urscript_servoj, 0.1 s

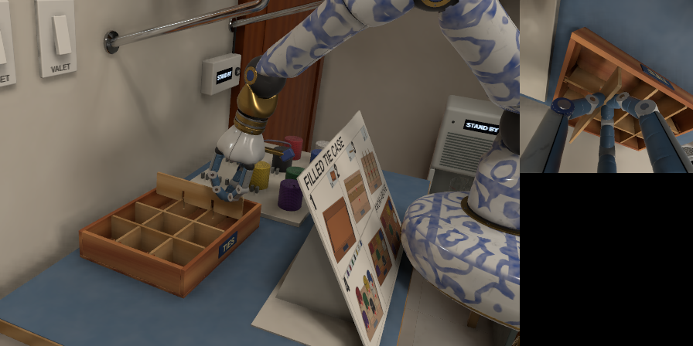R joints -47 47 -47 104 52 37 -115, 568 97 917, 23 -1 -97, 6 100 1, 0, tips 0 -10 145, 5 4 144, -4 4 145. Torso joints 582. Base. Camera 213 905 1337, 31 -87 -39, -92 -37 10
servoj([-0.8204, 0.8190, -0.8219, 1.8229, 0.9141, 0.6511, -1.9997])
rq_move(255)
set_thumb([0.000, -0.010, 0.145])
set_index([0.005, 0.004, 0.144])
set_middle([-0.004, 0.004, 0.145])
set_torso([0.582])
set_base([0.000, 0.000, 0.0000])

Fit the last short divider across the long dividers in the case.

servoj([-0.7971, 0.8243, -0.7924, 1.8284, 0.9330, 0.6331, -2.0298])
rq_move(185)
set_thumb([0.000, 0.020, 0.123])
set_index([-0.026, -0.015, 0.112])
set_middle([0.029, -0.017, 0.110])
set_base([0.000, 0.000, -0.0001])
